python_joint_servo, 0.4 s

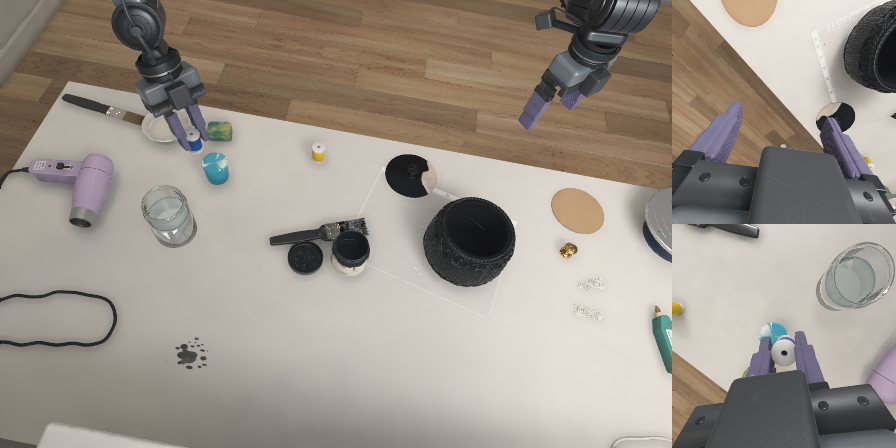R joints 60 117 -134 109 1 5 64, 97 -584 138, 36 5 -93, 14 -99 0, 26. L joints 10 -6 -38 103 4 -115 35, 391 -21 219, 0 0 -100, 0 -100 0, 94. Torso joints 534. Base. Camera 659 -675 799, -38 30 -88, 51 86 8
right.servo_j([1.053, 2.049, -2.339, 1.906, 0.011, 0.082, 1.115])
right.gripper.move(0.026)
left.servo_j([0.182, -0.106, -0.669, 1.804, 0.074, -2.012, 0.610])
left.gripper.move(0.094)
torso.move(0.534)
base.move(0.000, 0.000, 0.000)

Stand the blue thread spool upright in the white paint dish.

right.servo_j([1.050, 2.033, -2.539, 1.826, 0.190, 0.184, 0.997])
right.gripper.move(0.000)
left.servo_j([0.183, -0.106, -0.670, 1.800, 0.074, -2.007, 0.610])
torso.move(0.536)
